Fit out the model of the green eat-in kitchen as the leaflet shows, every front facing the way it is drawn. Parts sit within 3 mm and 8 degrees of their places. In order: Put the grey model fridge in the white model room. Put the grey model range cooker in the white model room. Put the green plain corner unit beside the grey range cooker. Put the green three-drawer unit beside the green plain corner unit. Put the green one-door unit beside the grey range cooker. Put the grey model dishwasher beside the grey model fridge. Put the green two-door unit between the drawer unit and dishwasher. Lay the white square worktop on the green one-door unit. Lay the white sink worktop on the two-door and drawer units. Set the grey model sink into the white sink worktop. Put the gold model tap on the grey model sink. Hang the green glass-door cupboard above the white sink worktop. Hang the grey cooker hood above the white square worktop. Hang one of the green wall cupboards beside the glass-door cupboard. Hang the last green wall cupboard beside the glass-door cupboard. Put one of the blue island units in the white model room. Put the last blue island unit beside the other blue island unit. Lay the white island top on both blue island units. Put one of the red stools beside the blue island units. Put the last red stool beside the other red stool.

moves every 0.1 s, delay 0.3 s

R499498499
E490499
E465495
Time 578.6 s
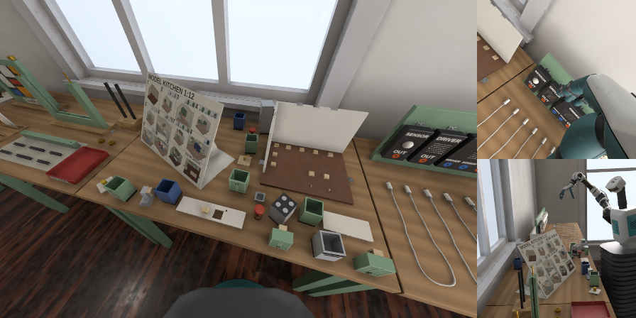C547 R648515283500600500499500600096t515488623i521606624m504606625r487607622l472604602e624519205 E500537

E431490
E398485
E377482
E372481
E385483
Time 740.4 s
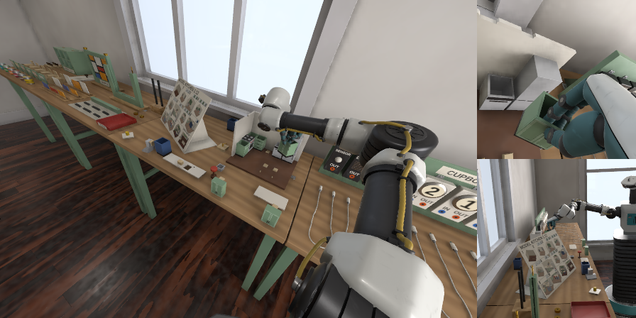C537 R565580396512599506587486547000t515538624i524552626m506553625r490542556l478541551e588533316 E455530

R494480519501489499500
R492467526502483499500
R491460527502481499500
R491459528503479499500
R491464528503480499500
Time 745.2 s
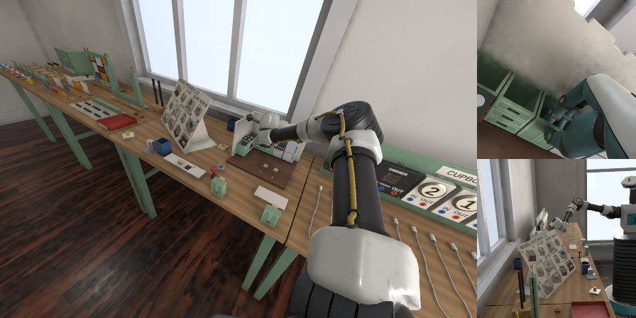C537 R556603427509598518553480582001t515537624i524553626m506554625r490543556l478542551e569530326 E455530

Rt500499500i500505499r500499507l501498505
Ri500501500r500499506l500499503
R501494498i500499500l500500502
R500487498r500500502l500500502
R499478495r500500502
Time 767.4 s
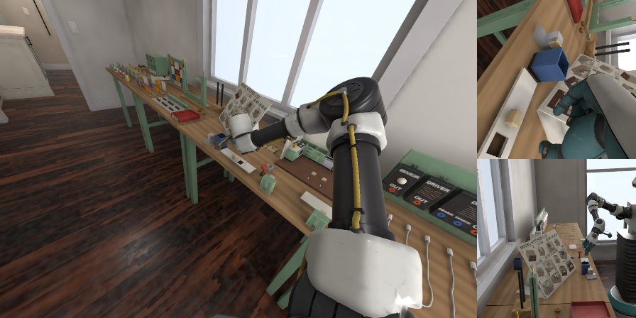C537 R513601408542583536437498578023t515521624i515573625m506544574r490540566l479539560e562520324 E455530

hold
R500498499
R500503499
R500512499
R500519499
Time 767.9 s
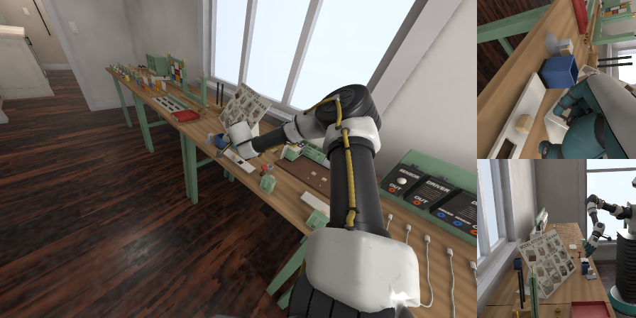C537 R512605408540582540432497573023t515521624i515573625m506544574r490540566l479539560e562522325 E455530

R499521499
R500518499
R500514499
R500508499
hold
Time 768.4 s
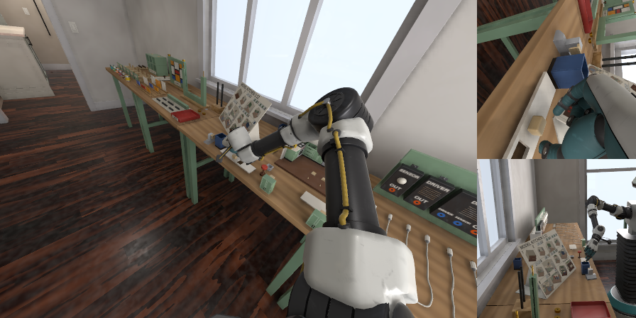C537 R512612409540582540432497574023t515521624i515573625m506544574r490540566l479539560e560525327 E455530

R500499498
hold
hold
hold
hold
R500498500
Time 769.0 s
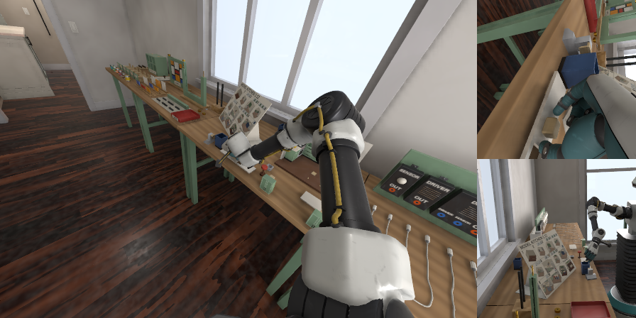C537 R512616409540582540432497573023t515521624i515573625m506544574r490540566l479539560e558527328 E455530

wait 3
Rt500506500i500495500
hold
Rt500505500i500495500
Rt500505500i500495500
Rt500504500i500495500
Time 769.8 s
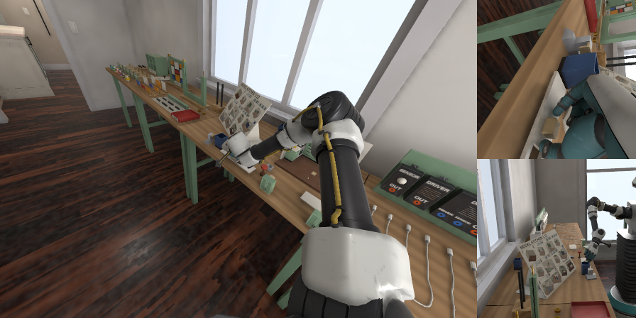C537 R512616409540582540432497573019t515523624i515571625m506543574r490540566l479539560e557527328 E455530

Rt500502499i500497499
Rt500508498i501491498m500500498r500500498l500500499
Rt501513496i502487496m500500497r500500497l500500497
R500496499t501514496i502486496m500500497r500500497l501500497
R501488499m500500497r500500497
R501477499500499500500m500500497r500500497l501501498
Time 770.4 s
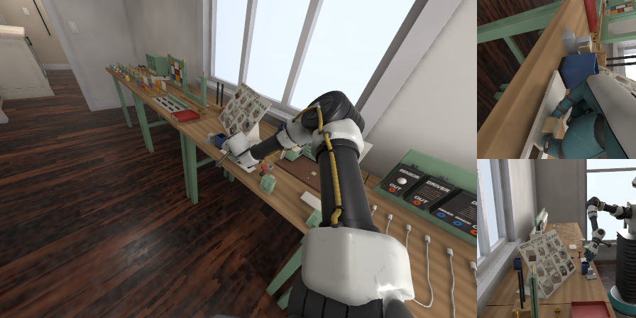C537 R512616409540582540432497573010t515529624i515565625m506544574r490540566l479539559e557527328 E455530

R504464498500498500500m500500497r500500497l500500498
R507455497500497500500m500500497r500500497l500500498
R512448496500496500500m500500497r500500497l500500498
R516445495500496500500
R519443495500496500500m500500497r500501498l500501498
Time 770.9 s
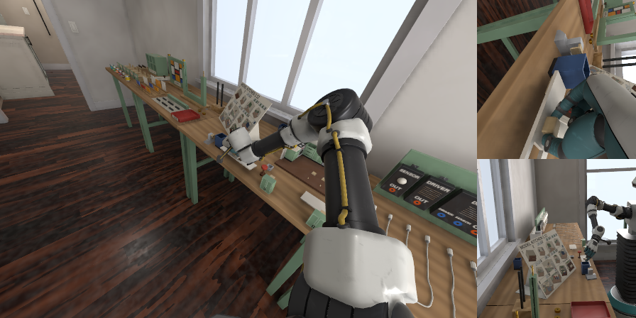C537 R512610409540582541431497573009t515530624i515564625m507544569r490540561l479540555e561524326 E455530

R521444494500495500500
R522444494500495499500
R522446494500495499500m500501498r500501499l500501499
R521447494501496499500
R520450494501496499500
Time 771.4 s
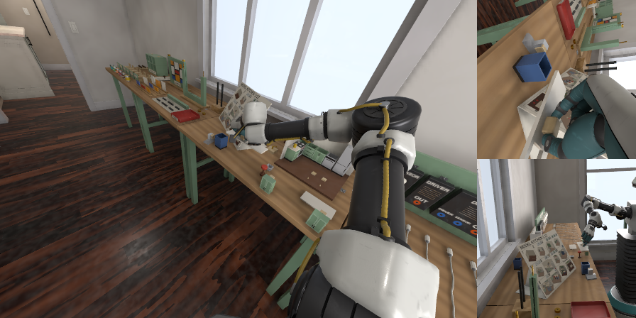C537 R520584408536583543426497568009t515530624i515564625m507544564r490541557l478541552e580524318 E455530

R517456495500497499500r499501499
R514464496
R508477497
hold
hold
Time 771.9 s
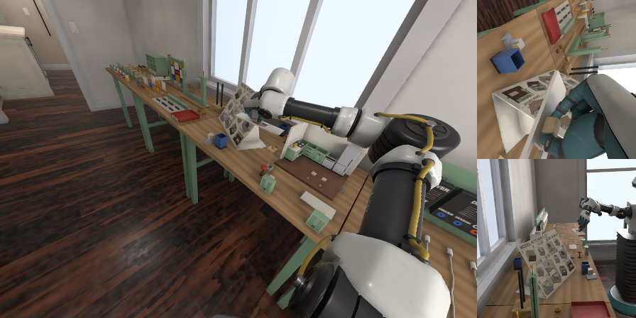C537 R529561406533582546422497562009t515530624i515564625m507545562r490542556l478542551e590528312 E455530

hold
hold
B500498498
B498491491
B496482482
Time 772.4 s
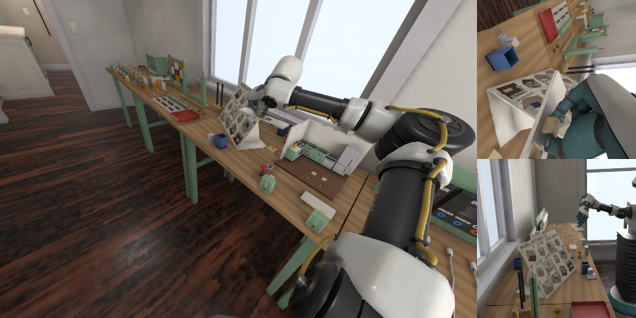C537 R531556406534582546422497562009t515530624i515564625m507545562r490542556l478542551e590525311 E455530

B493472472
B491465465
B490460460
B489458457
B489458456
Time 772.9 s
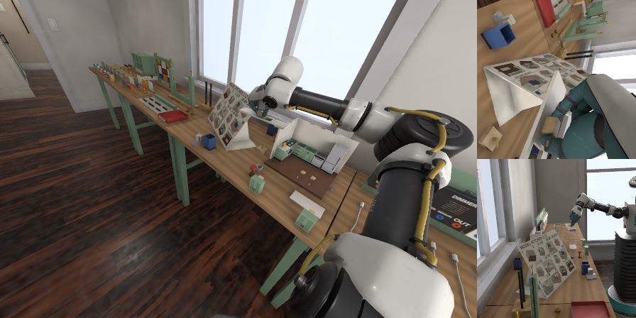C537 R532556406534582546422498562009t515530624i515564625m507545562r490542556l478542551e589526312 E455530

B489460458
B491464463
B493471471
B495479479
B497489489
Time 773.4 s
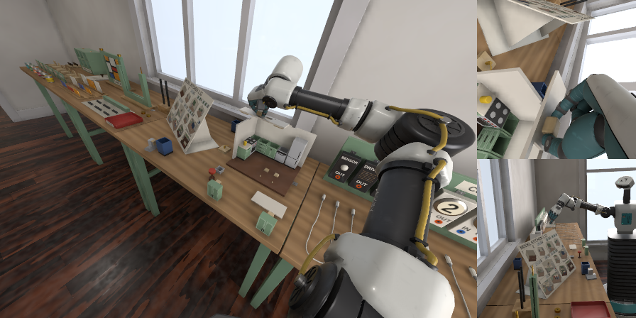C537 R531556405534582546422497562009t515530624i515564625m507545562r490542556l478542551e587525311 E455530

hold
hold
hold
hold
hold
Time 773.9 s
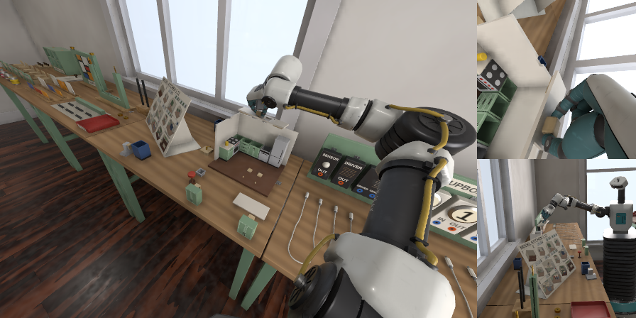C537 R531556405534582546421497562009t515530624i515564625m507545562r490542556l478542551e589525311 E455530

hold
hold
hold
R499509507500499500500
R499521518500497500500
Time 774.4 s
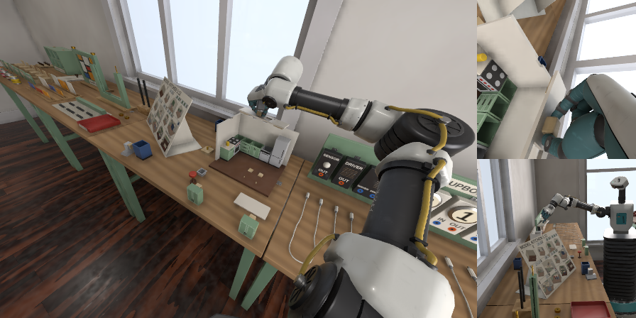C537 R531556406534582546422497562009t515530624i515564625m507545562r490542556l478542551e590525311 E455530

R499532528501495500500
R499533531501494499500
R499532526501494499500
R499527519501495500500
R499523511501496500500
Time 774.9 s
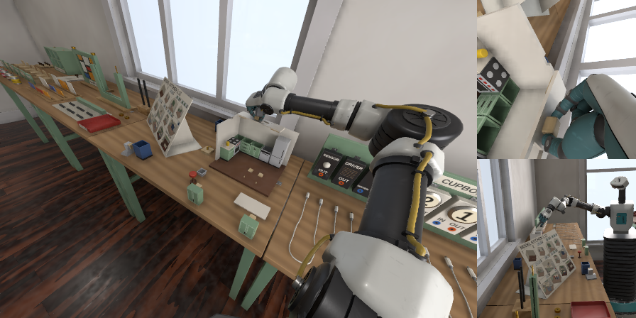C537 R531565414532582548419497558009t515530624i515564625m507545562r490542556l478542551e587524313 E455530

R500520506
R500518502501498500500
R500519499
R500518498
R500519498
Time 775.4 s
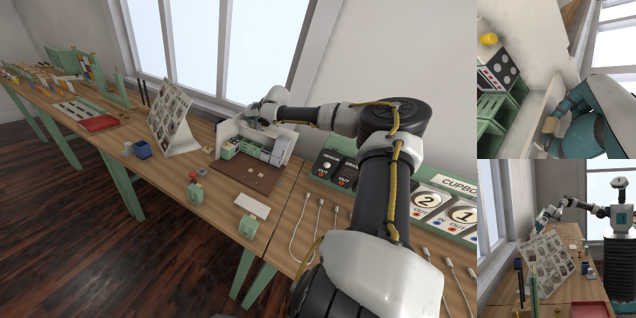C537 R530578422530581550415498553009t515530624i515564625m507545562r490542556l478542551e580523318 E455530

R500518498
R500518498
R500517498
R500515498
R500509497
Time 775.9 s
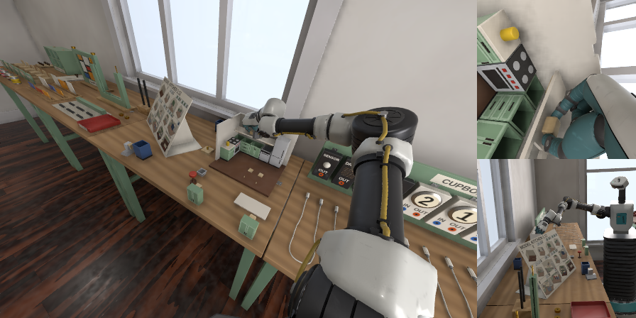C537 R530588422529581551415498552009t515530624i515564625m507545562r490542556l478542551e580528319 E455530

hold
hold
R500498498
hold
R500499499
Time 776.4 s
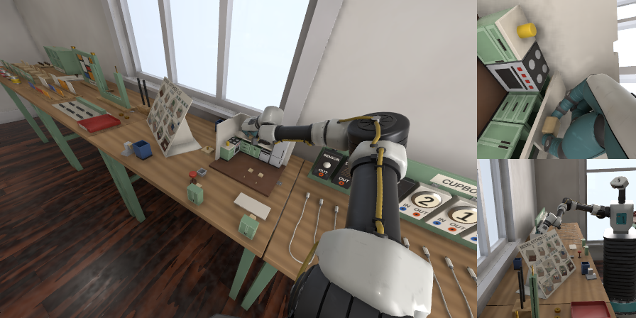C537 R530594422529581551415498552009t515530624i515564625m507545562r490542556l478542551e581531320 E455530

R499501501
R499503501501500500500
R500505500
R500506499
R500507499
R500505498
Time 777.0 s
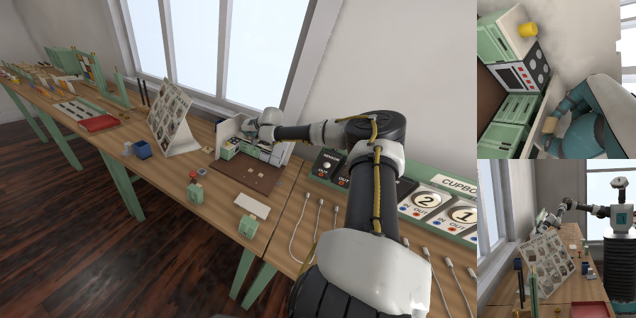C537 R530595423529581551415497552009t515530624i515564625m507545562r490542556l478542551e579531321 E455530

hold
hold
R500499498
hold
Rt501510498i501491498r500501500
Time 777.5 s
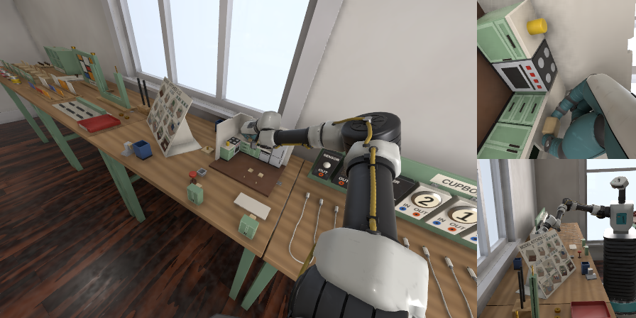C537 R530598423529581551415497552009t515530624i515563625m507545562r490542556l478542551e579532322 E455530

Rt501503499i501497499
Rt500499500i500501500r500499500
Rt500497500i500503500r500499500
Rt500495500i500505500
hold
Rt501496500
hold
R500497498t502497501
R500490498
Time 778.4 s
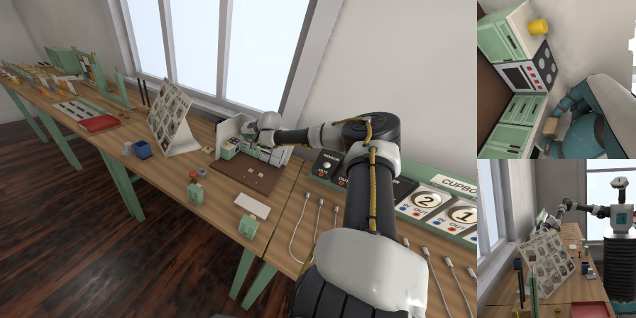C537 R530598423529581551415497552016t514526623i515569625m507545562r490542556l478542551e579532322 E455530

R500481497499500500500
R498475495497500501500m500499503r500499502l500499501
R495475489494499501500i500501500m500499507r500498503l500500503
R487479474490498502500m500499509r500499506l500499503
R479485459486496503500i500501500r500500504l501497504
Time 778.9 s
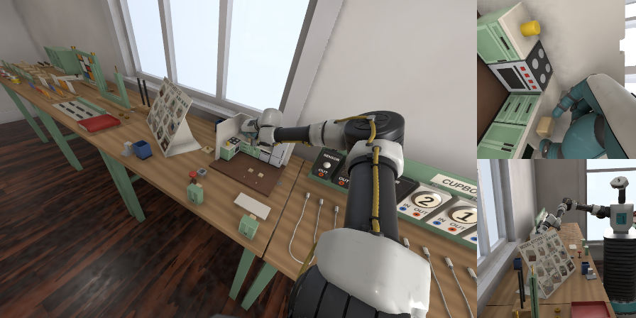C537 R530594422529581550415498552020t515522624i515570625m507545562r490542556l478542551e579531321 E455530

R473494448484496504500m499500504r500500503l501498504
R472501446483496504500r500500502l501499503
R472508445484497503500m500500502r500500502
R472510445485497502500r500500502l500500502
R472512445486497502500r500500502
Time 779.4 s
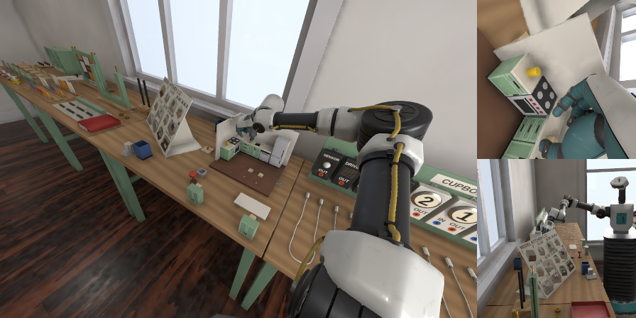C537 R521588406523591535412503548020t516522624i515571625m506543572r490540563l479539557e581525318 E455530

R472512446487497502500r500500502
R472513446488498502500
R472513446488498502500
R472512446489498502500
R473510449490498502500
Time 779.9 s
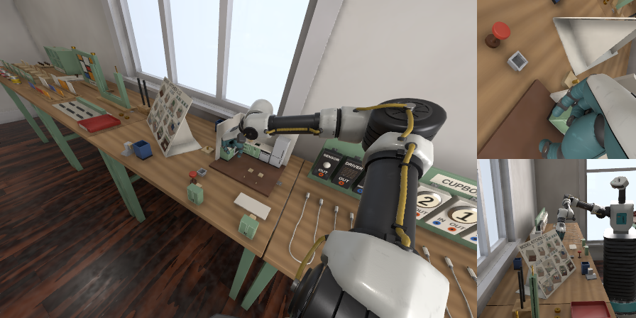C537 R508594380518597514410511542020t516522624i515571625m507543574r490540566l478539559e583523316 E455530

R477507456492498502500
R481505464494499501500
R489502478
R496500490
hold
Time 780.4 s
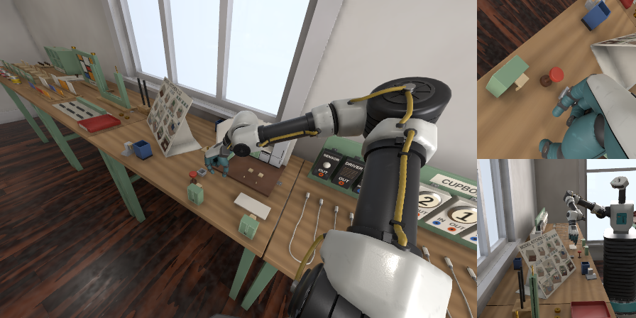C537 R496600356516599498408515537020t516522624i515571625m507543574r490540566l478539559e577515315 E455530

R500498499
hold
hold
B502501499
B508504495
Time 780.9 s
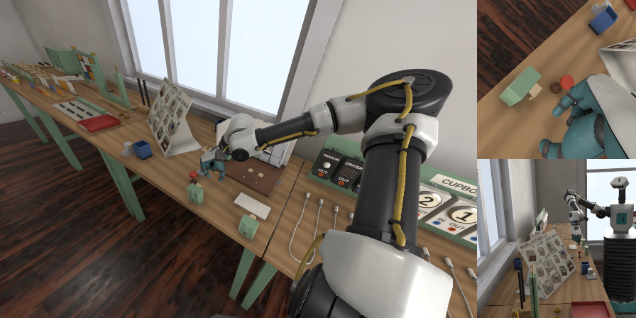C537 R494601352515599496408516537020t516522624i515571625m507543574r490540566l478539559e575513315 E455530

B516509488
B526514482
B534518477
B540521473
B545523469
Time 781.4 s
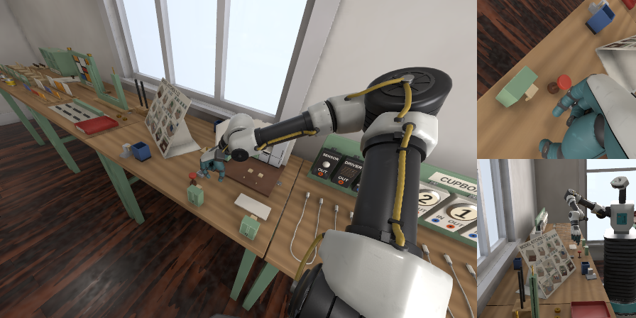C537 R493601352515599496408515537020t516522624i515571625m507543574r490540566l478539559e573512316 E455530

B548525466
B551526465
B550526465
B548524467
B544523469
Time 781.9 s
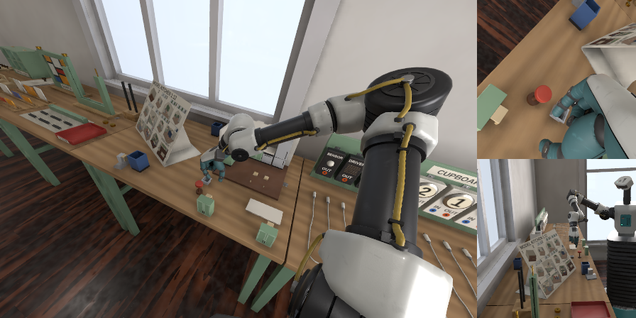C537 R493601352515599496408516537020t516522624i515571625m507543574r490540566l478539559e575512315 E455530

B539520474
B532516478
B524512483
B515508489
B507504496
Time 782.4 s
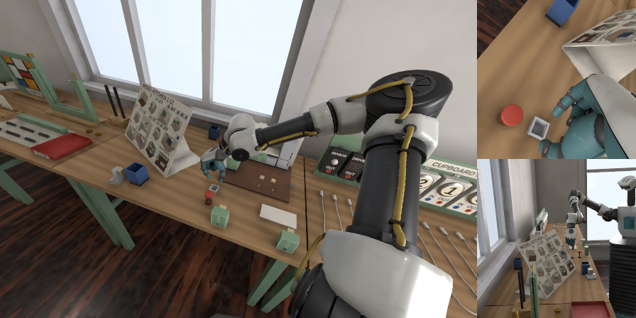C537 R494601352516599496408516537020t516522624i515571625m507543574r490540566l478539559e577513315 E455530

hold
hold
hold
hold
hold
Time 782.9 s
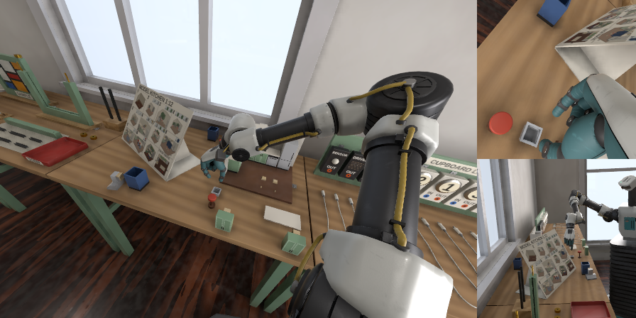C537 R494601352515599496408516537020t516522624i515571625m507543574r490540566l478539559e576513315 E455530

hold
hold
hold
R499505500t499511500i500490500
R498512501t500510498i501491498r500500499
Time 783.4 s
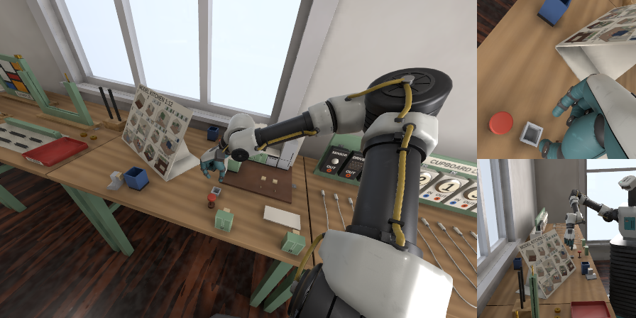C537 R494601352516599496408516537020t516522624i515571625m507543574r490540566l478539559e574512315 E455530

R497515501t500503500i500497500r500501500
R497513500500499500500t500503500i500498500r500500501
R498507499t500501501i500500501r500500501
Rt500503500i500497500
Rt501510497i501491497r500500499
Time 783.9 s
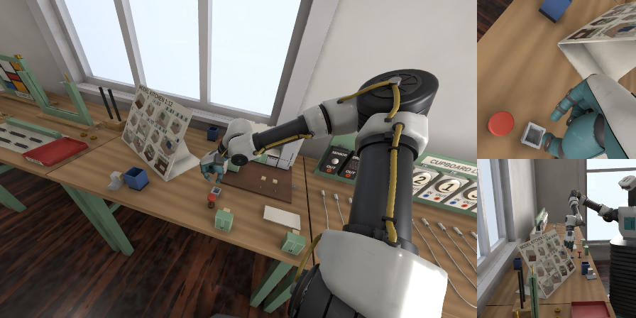C537 R493605353516599496408516536009t515530624i516564625m507543574r490540566l478539559e572513317 E455530

Rt502524491i503477491m500500497r500500497l501501498
Rt500503499i500498499m499500500r500500499l501500500
R499503499t501507497i501494498m500500498r500500498l500500499
R499512499t499492503i498508503m500500502r500500501l500500501
R500520499t500499501i500502501m500500499r500500499l500501500
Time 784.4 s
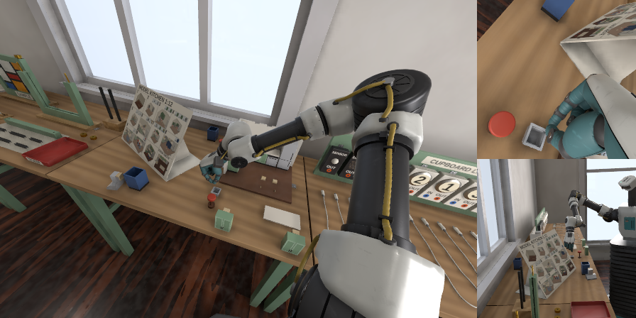C537 R493607353516599496408516536000t516542621i517552622m507543572r490540565l479539558e571514318 E455530

R500522499t499492503i499507503m500500502r500500502l500500501
R500518499500500501500
R500514498i499503501
R500509498t500498500
hold
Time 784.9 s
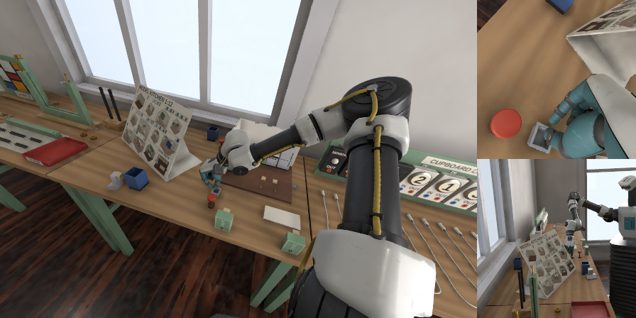C537 R492615353516599496408516536000t515536624i516559625m506543574r490540565l479539559e570517320 E455530

hold
hold
Rt500505500i500496500
hold
Rt500505500i500495500
Rt500505500i501495500
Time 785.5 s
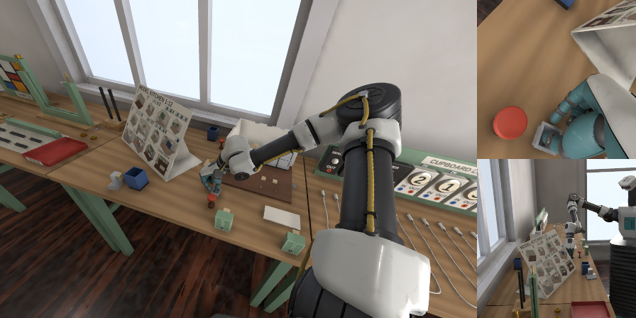C537 R492618353515599496408515536004t515533624i516560625m506543574r490540566l478539559e569520322 E455530

Ri501495500
Rt500502499i500497499
Rt501506497i501493497m500500497r500500498l501500498
Rt501507497r500500497
R500498498t501509498i501493498m500500497r500500497l501500497
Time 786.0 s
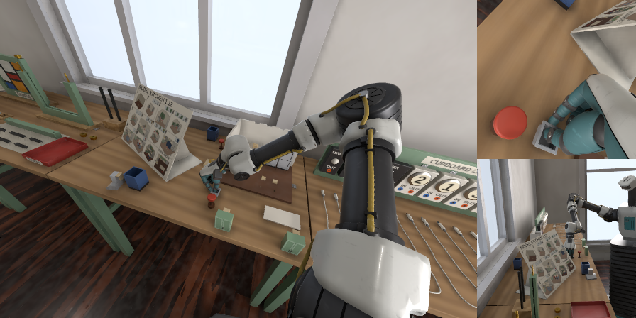C537 R492618353515599496408515536000t515538625i516555626m506543574r490540566l478539559e569520322 E455530

R501490498500499500500t501508498i501493498m500500497r500500497
R503481498500497500500m500500497r500500497l500500498
R507472498500493500500m500500497r500500497l500500498
R511468497500489500500
R515463499500486500500m500500497r500501498l500501498
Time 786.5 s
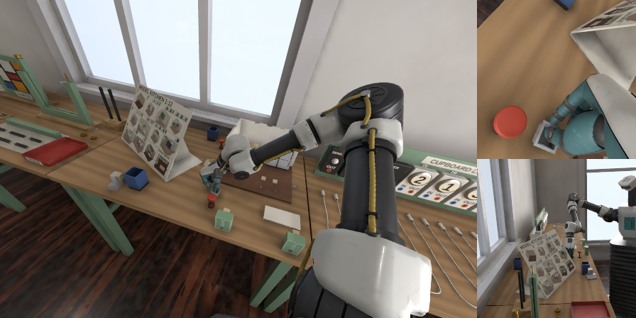C537 R493616353515599496408515535000t515540624i516555626m506543570r490540562l479539556e570520321 E455530

R519459501500484500500
R524455504500481499500
R529453506500479499500m500501498r500501498l500501499
R534455510500476499500
R538459512500475500500
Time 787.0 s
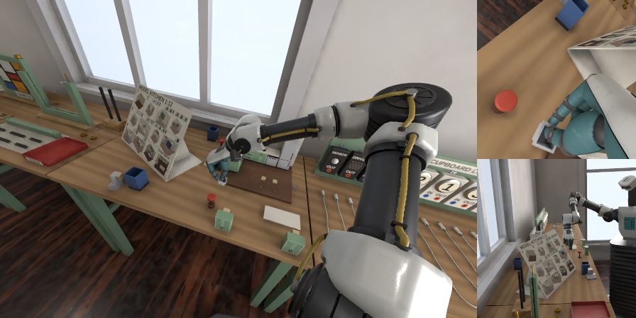C537 R499600354515599499402515515000t515540624i516555626m507544566r490541559l479540553e579517315 E455530

R542466514500473500500
R545474516500472499500
R548484518500471499500
R550490520500472499500
R553494521500473499500
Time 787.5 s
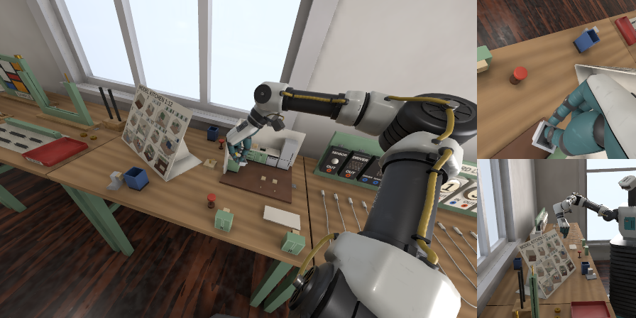C537 R516581360513599506404514475000t515540624i516554626m507545564r490542557l478541552e587519310 E455530

R553494521500475498500
R546491517500480498500
R537487512500485498500
R522489506500492498500
hold
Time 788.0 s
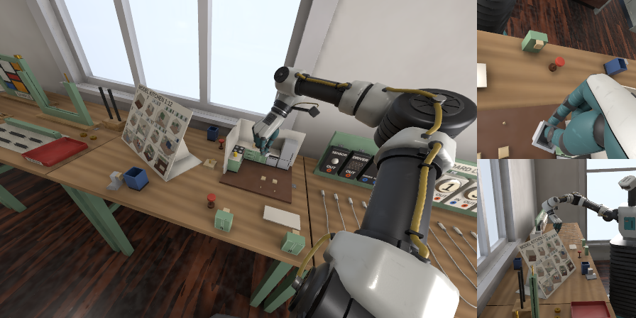C537 R539578371509599511424514436000t515540624i516554626m507545564r490542557l478541552e584518312 E455530

R502498499
hold
hold
B502496500
B509486500
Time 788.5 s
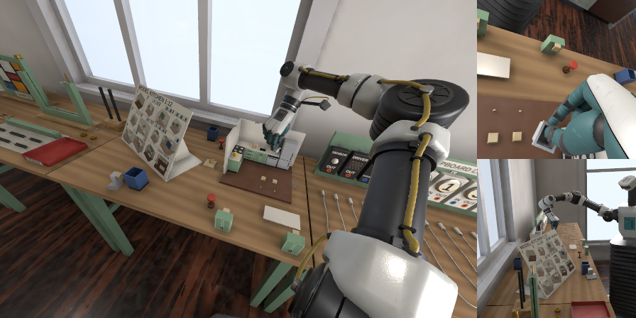C537 R547575374509599512431515429000t515540624i516554626m507545564r490542557l478541552e580515313 E455530

B518473500
B524466500
B523467501
B516477501
hold
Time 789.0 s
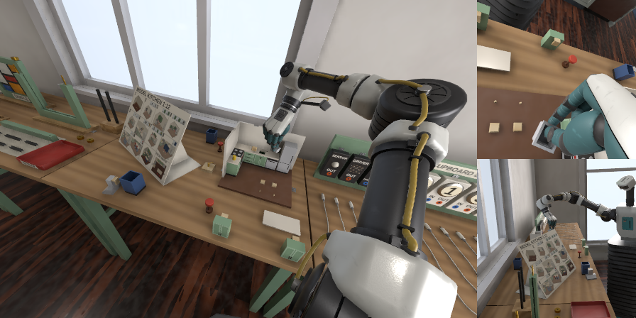C537 R547574375509599512431515429000t515540624i516554626m507545564r490542557l478541552e580515313 E455530

hold
hold
hold
R502504503500500500500
hold
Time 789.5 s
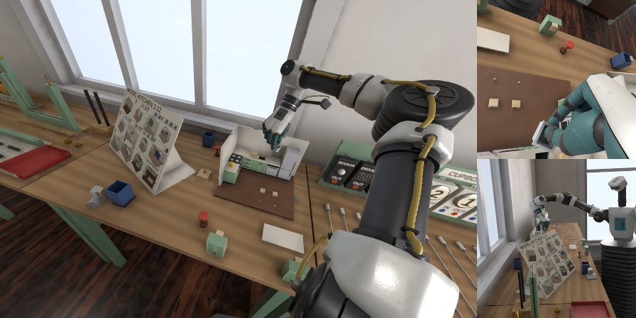C537 R546574373510599512431515429000t515540624i516554626m507545564r490542557l478541552e581515312 E455530

hold
hold
hold
hold
hold
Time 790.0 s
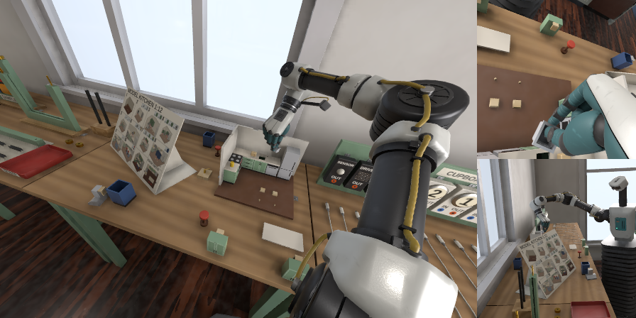C537 R547575374510599512431515429000t515540624i516554626m507545564r490542557l478541552e580515313 E455530

R497507505502495498500
R494516511505490496500
R490524517509484494500
R489527519512480494500
R491527518512478495500
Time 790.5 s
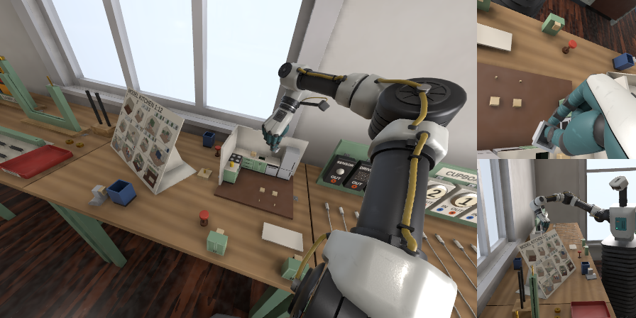C537 R546577375510598514434517427000t515540624i516554626m507545564r490542557l478541552e579515314 E455530

R493526515511481496500
R496522511509486497500
R498518507507490498500
R500509503
R500503500
